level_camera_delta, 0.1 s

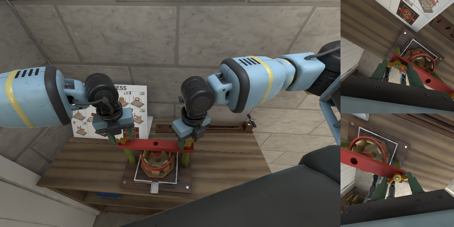R 64 399 255, 0 100 0, 86 0 51, 51. L -175 400 273, 0 100 -1, 96 0 28, 51. Base. Head -16 45. Camera 617, 0 71 71, 100 0 0

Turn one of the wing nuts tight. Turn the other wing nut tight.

R500500499500502500490 L500500500500500500491
